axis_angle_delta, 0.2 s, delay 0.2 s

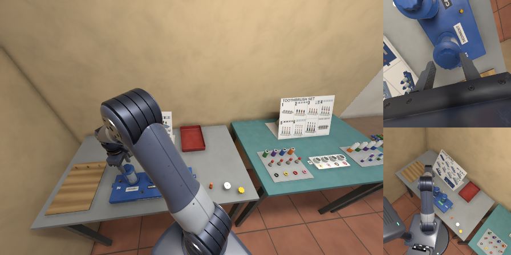R 520 115 179, 0 0 -100, -72 69 0, 49. Base. Camera 7 102 790, 58 -47 -67, -63 -78 0

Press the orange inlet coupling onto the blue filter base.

position: -4.3 -4.6 3.0; rotation: -0.40 0.55 -0.73 4.3; gripper: 3.8
base: 0.0 0.0 0.0
